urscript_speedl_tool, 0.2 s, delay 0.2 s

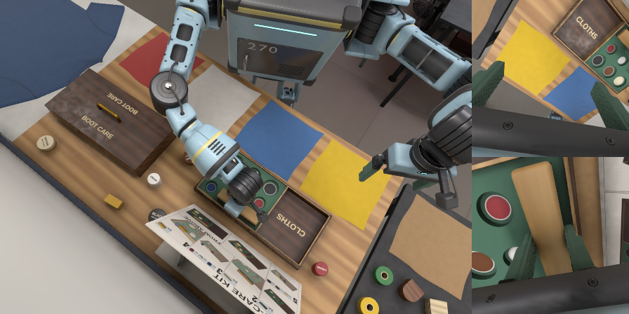R 65 921 250, -1 100 0, -60 0 -80, 35. L 375 588 223, 0 100 0, -99 0 17, 110. Base. Camera 969, 5 91 42, 100 -6 0

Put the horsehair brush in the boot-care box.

speedl(in_tool([0.000, 0.000, 0.000, -0.02, 0.04, 0.00]), a=5) # right
rq_move(146) # right
speedl(in_tool([0.000, 0.000, 0.000, 0.00, 0.00, 0.00]), a=5) # left
rq_move(0) # left
set_base([0.000, 0.000, 0.00])
